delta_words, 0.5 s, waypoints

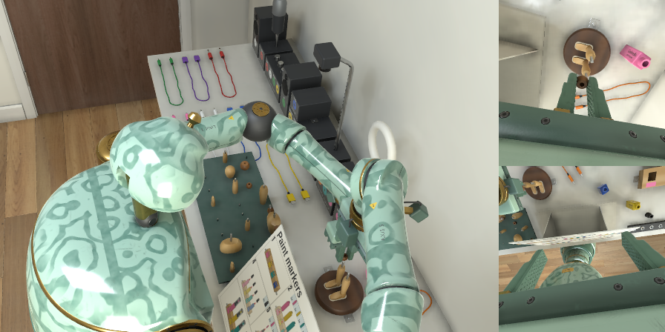R 225 867 597, 0 100 0, 34 0 -94, 110. L 270 1142 801, -1 100 1, 97 1 26, 16. Base. Camera 1322, 3 72 69, 100 -4 0

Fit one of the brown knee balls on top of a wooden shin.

R right 0 L right 18 down 25 near 14 tipright 1 close 16 B500500500
